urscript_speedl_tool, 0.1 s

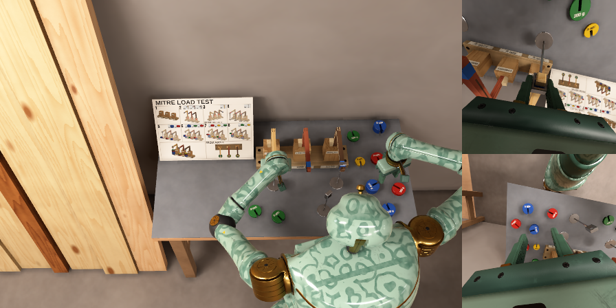R 496 1649 806, 3 100 -6, -92 0 -40, 48. L 91 1727 899, 1 91 41, -100 0 1, 27. Base. Camera 1961, -4 87 49, 100 5 0

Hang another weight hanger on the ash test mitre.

speedl(in_tool([0.000, 0.000, 0.000, 0.00, 0.00, 0.00]), a=5) # right
rq_move(144) # right
speedl(in_tool([-0.001, 0.002, 0.019, 0.00, 0.00, 0.00]), a=5) # left
rq_move(204) # left
set_base([0.000, 0.000, 0.00])
